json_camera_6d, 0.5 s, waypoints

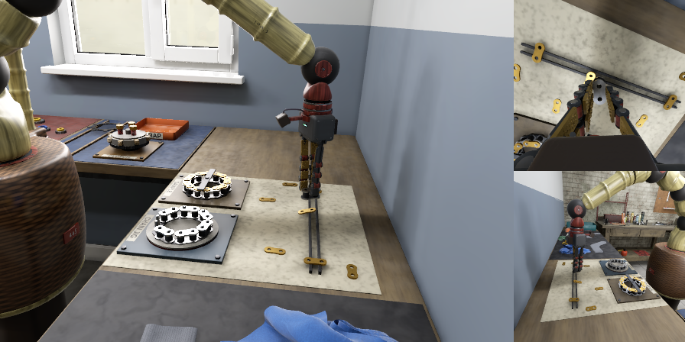R 132 34 929, -1 93 37, 28 36 -89, 22. Base. Camera 1261, 4 -93 -37
{"arm": {"position": [0.132, 0.034, 0.929], "rotation": [0.960, -0.090, 0.264, 0.279, 0.360, -0.890], "gripper": 0.022}, "base": [0.000, 0.000, 0.000]}

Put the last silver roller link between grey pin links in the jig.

{"arm": {"position": [-0.038, 0.044, 0.882], "rotation": [0.611, -0.276, 0.742, 0.791, 0.249, -0.559], "gripper": 0.000}, "base": [0.000, 0.000, 0.000]}
